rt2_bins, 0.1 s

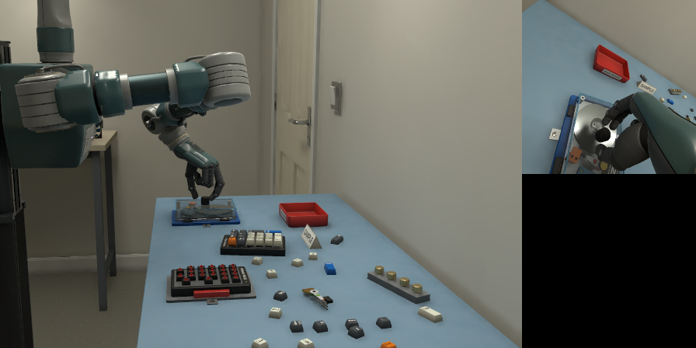R 370 111 914, 0 -1 -100, 94 -34 1, 30, tips 15 25 124, 23 69 126, 6 70 125, -10 40 66, -22 39 59. Base. Camera 297 -1285 1246, 15 97 -20, 99 -15 1

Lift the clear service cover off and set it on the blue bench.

0 128 128 126 128 128 128 177 128 128 128 128 128 128 128 128 128 128 128 128 128 128 128 128 128 128
